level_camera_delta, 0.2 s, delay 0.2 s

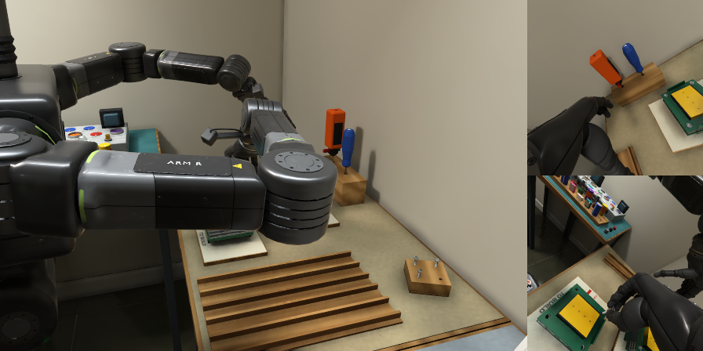R -57 416 832, 3 100 2, -43 -1 90, 2, tips 15 36 124, 21 52 125, 4 54 126, -12 48 122, -28 50 110. L 27 387 1051, 0 100 -1, -90 -1 -44, 96, tips 15 21 119, 21 -113 120, 3 -99 125, -13 -114 118, -28 -111 97. Base. Camera 529, 0 42 91, 100 0 0

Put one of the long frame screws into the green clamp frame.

R500503499502500498498t499502499i500500500m500498499r500500500l500500500 L500500500500500500500t500500500m500500500r500500500l499499499 B500500500
